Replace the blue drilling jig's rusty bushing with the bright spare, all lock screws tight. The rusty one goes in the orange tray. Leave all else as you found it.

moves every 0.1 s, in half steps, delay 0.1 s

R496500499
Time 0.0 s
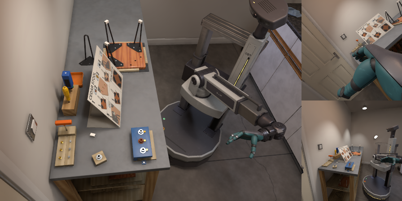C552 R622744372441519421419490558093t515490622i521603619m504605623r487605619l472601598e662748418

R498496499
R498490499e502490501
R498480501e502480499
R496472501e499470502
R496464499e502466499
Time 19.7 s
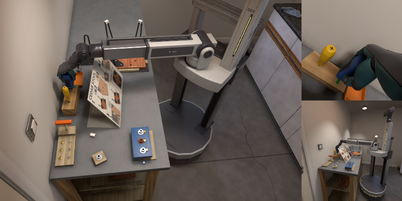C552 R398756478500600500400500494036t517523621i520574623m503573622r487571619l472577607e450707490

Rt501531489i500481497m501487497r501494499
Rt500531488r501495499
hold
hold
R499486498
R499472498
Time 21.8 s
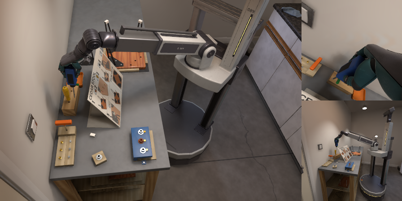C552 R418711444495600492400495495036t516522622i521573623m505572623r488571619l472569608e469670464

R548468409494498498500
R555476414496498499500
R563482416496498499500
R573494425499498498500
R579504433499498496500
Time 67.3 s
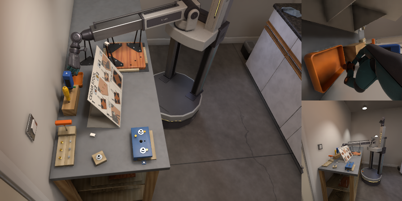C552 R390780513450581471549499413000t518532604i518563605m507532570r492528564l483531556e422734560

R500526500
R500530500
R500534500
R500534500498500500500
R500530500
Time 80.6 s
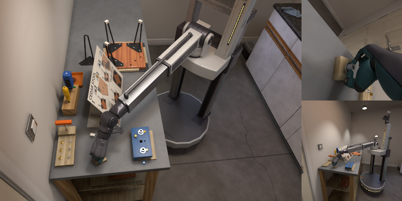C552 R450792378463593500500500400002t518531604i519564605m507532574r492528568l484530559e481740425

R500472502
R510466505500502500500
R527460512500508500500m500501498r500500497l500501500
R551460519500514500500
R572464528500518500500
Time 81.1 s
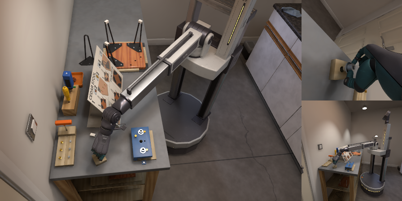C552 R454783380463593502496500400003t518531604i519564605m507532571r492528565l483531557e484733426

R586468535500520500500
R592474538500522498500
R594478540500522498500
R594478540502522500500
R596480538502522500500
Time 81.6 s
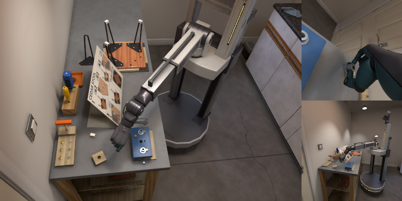C552 R478776390464593508477499403003t518531604i519564605m507533570r492528564l483531557e510726434

R596486538500522500500
R586496535500520498500
R574504531502518498500
R553516521502514500500
R527524512502508500500
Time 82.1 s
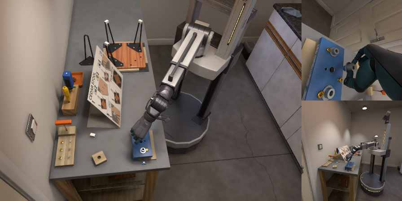C552 R501774399466593515459499409003t518531604i519564605m507533570r492528564l483531557e535724442

R512526505500504498500
R502524500
R498518500
hold
hold
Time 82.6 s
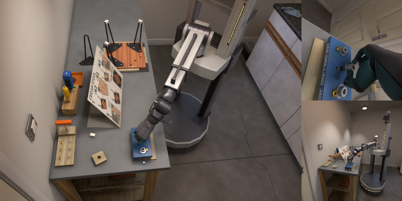C552 R504780400467593516456499410003t518531604i519564605m507533570r492528564l483531557e539729442

hold
R498500500
R498504500500500502500
R498506502498500504500
R498508502498500504500
R498508502498500504500
R498508500
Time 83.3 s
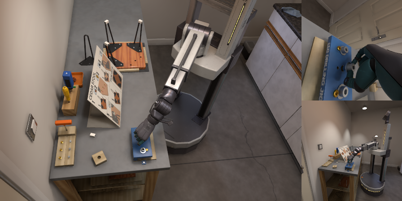C552 R504781401465592515456498410003t518531604i519564605m507533570r492528564l483531557e540731443

R498506500
R498504500
R498506500
R498508500
R498508500
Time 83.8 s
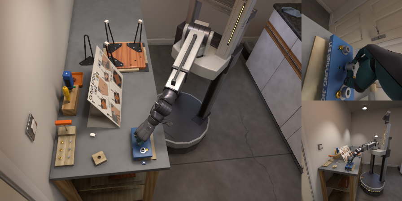C552 R504783400464592514456497410003t518531604i519564605m507533570r492528564l483531557e541733443

R498510502
R498510502
R496510500i501491495
R498506500
R498504500
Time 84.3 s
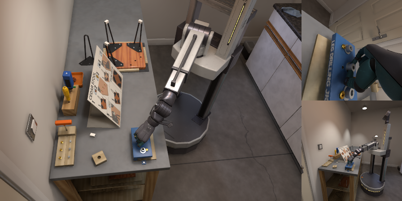C552 R504785400464592514456497410003t518531604i519564605m507533570r492528564l483531557e541735443

hold
hold
hold
Rt500502499i501495498
Rt500500499i500501500r500500499
Rt500499500r500500499
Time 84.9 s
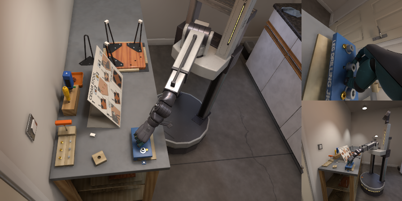C552 R504786400464592514456497410003t518531604i518563605m507533570r492528564l483531557e541735443

Rr499500500
Rt500498500i500501500r499500500
Rt500498500i500502500r500500499
Rt500495500i499505500m500500501r501500500
Ri499505500m500501508r500500503l500500506
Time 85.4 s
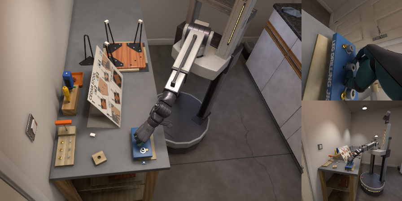C552 R504786400464592514456497410006t518529604i518565605m507533570r492528565l483531557e541735443

Rt499498500m500502509r499502509l500500509
Rm500502509l500500510
R498496502m499502508r500501504l500501505
R498488502r500501503l500501502
R498478500m500501505r500501503l500501502
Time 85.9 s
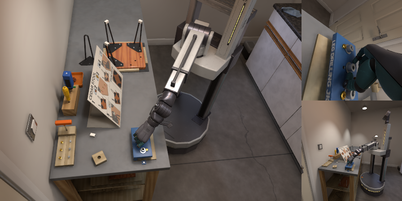C552 R504786400464592514456497410013t517525604i517570606m507535581r492530574l482531566e541735443

R496470500m500501503
R492474506500492500500r500501502l500501502
R485486511502478498500m500501501l500500503
R481496515502468496500
R479500515502466494500
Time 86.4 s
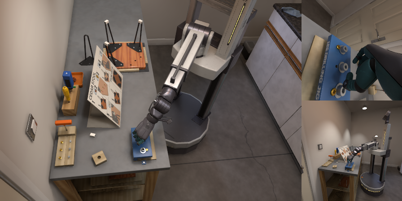C552 R503780401463592512463497407013t517525604i517571606m506536586r492531577l482533569e538730445

R479500517502466494500
R479500517500466496500
R481500515500470496500
R483500511500474496500
R488500507500482498500
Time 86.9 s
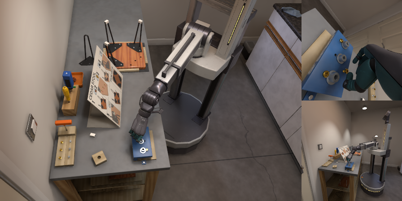C552 R498780405465594502494500400014t517525604i517571606m506536586r492532578l482532570e527729454

hold
hold
hold
R498508500t501504500i501496500
R498516500t500502499i500498499
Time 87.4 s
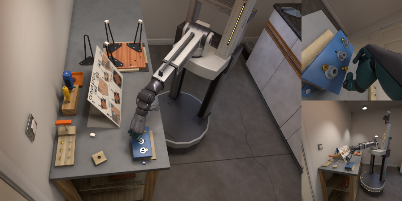C552 R497780406465594499502500400014t517525604i517571606m506536586r492532578l482532570e523729455

R496518500t501504499i501495498m500499497r500499497l501500498
R496516500t500501500i500498500m500500501r499500500l500500501
R498514502t500499500i500499500m500500501l500500501
R500512502t500502499i500497499m500500499r500499499l501500500
R498510500t500501500i500499500m500500501r500499500l501501501
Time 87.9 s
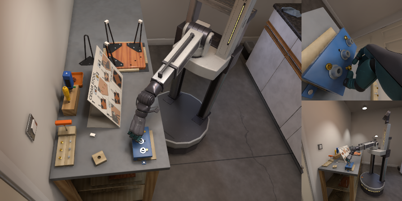C552 R497784406465594499502500400008t517528604i518566605m507536586r491532578l482532570e523732455

R498508500t500501500i500498500m499500500r500500499l501500500
R498504500t500500501i500501501m500500501r500501500l500501501
hold
hold
Rt500501500i500498500
Rt500505500i500495499r500499500
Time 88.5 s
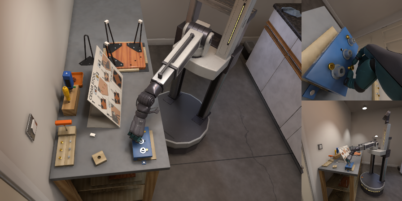C552 R497786406465594499502500400006t517530604i518566605m507536586r491532578l482533570e523734455

hold
Ri501495499
Rt500502500i501495499
Rt500498499i500499499r500500499
Rm500500498r500500497l501499499
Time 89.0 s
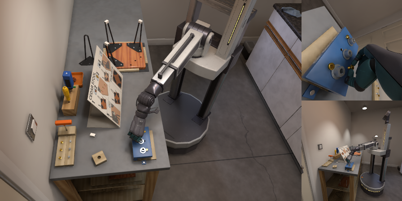C552 R497786406465594499502500400000t517534605i519560604m507536586r491531579l482533570e523734455

Ri500501500m500499497r500499497l501499498
Rt500502500i500498500r500499496l501499498
Rm500499498
Rl501500499
hold
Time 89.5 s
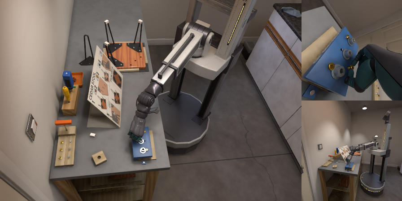C552 R497786406465594499502500400000t517533604i519560604m507535583r492530575l482531568e523734455

R498498500
R498494500
R498488500
R500482500
R504476498
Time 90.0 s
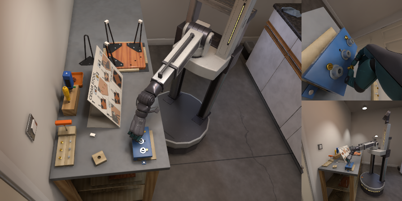C552 R497784406465594499502500400000t517534604i519560605m507535583r492530575l482531567e523733455

R512474493
R529484486
R541496480502500498500
R545500481
R541502480
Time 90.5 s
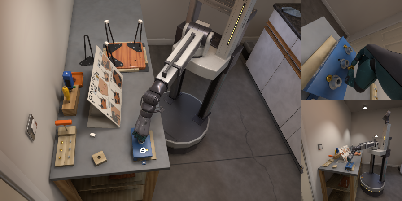C552 R504780402466594500502501400000t517534604i519560605m507535583r492530575l482531567e528729453

R525510487
R510518495
R502520498
R498518500
hold
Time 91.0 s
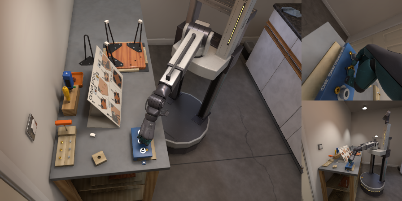C552 R509783400466594500502501400000t517534604i519560605m507535583r492530575l482531567e534731450

hold
hold
R498502500498500500500
R498504500496500500500
R496506500496500502500
R496506502496500502500
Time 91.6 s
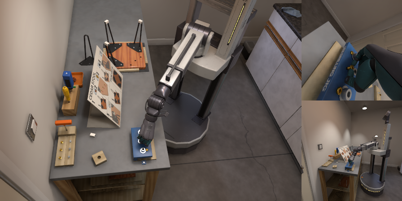C552 R509784400466594499502499400000t517534604i519560605m507535583r492530575l482531567e534733451

R498506502
R498506500
hold
R498504500
R498504500
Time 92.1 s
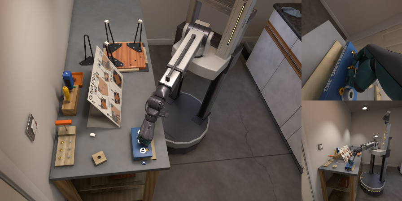C552 R509786400465594497502497400000t517534604i519560605m507535583r492530575l482531567e534734451

R498504500
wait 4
R498502500
hold
hold
hold
Ri500499500
Rt500499500i500501500r500500501l501500500
Rr500500501l501500500
Rt500498500i500501500r500500499l499500500
Ri500501500r500500499l499500500
Rt500496501i499503501l500500501
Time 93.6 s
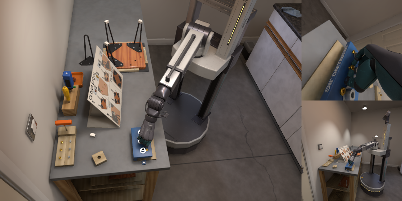C552 R509787400465594497502497400001t517532604i519561605m507535583r492530575l482531567e534735451

R496500500t500495500i499507501m500500501r500500501
Rt500497500m500501502r500501502l501501502
Rt500500499i499505500m500501503l500501502
R498500500t500501500i499503500r500501502l500501502
R498494500l500501502
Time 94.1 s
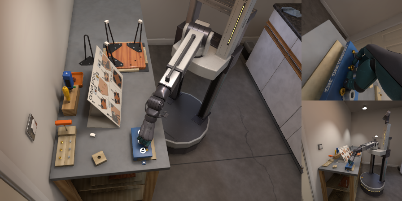C552 R509787400465594497502497400009t517528604i518568605m507536585r492531577l482532569e533735451

R498484500i500499500m499501501
R498476502
R494472504500498502500
R481466509502496502500
R469458516504492504500
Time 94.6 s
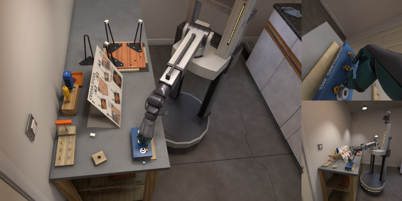C552 R508781400464593497503498400009t517528604i518567605m506536586r492532578l482533570e533731452

R454450527506488506500
R440440536507486508500
R431440544509484511500
R427442546511484511500
R425444546509484511500
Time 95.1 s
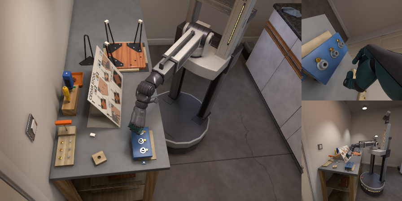C552 R494766410458591498515505401009t517529604i518567605m506536586r492532578l482533570e523719457

R423444545509484511500
R423446545509484511500
R423446547509484511500
R423446545509484511500
R423444545509486511500
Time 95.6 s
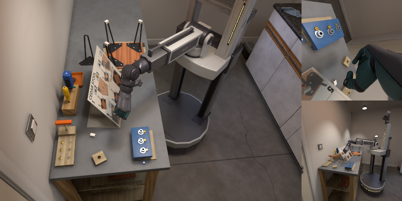C552 R473751422450586498530515406009t517529604i518567605m506536586r492532578l482533570e506706466

R423444545509486511500
R423446545509484511500
R423446545509484511500
R421448547507484508500
R421450549507484508500
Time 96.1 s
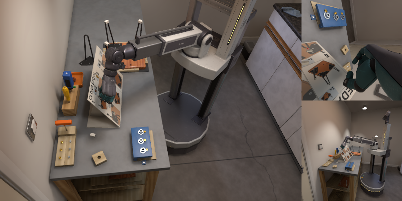C552 R452736434442582496542525413009t517529604i518567605m506536586r492532578l482533570e488692473

R419452551509482511500
R421460551509482511500
R419466553509482509500
R416476557511480509500
R416490559511478511500
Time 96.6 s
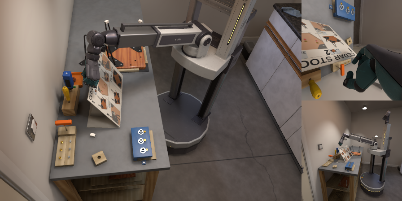C552 R430724449437577491554535424009t517529604i518567605m506536586r492532578l482533570e468681483

R418510561511478513500
R422526563511478513500
R432546560511480515500
R442560557511482515500
R459560546511484513500
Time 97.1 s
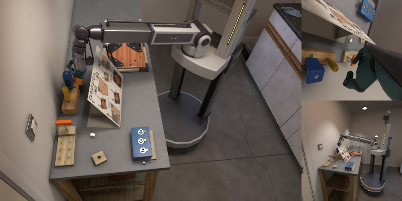C552 R410731465431570484563549440009t517529604i518567605m506536586r492532578l482533570e449683495

R474552532509488511500
R489530517506494506500
hold
hold
hold
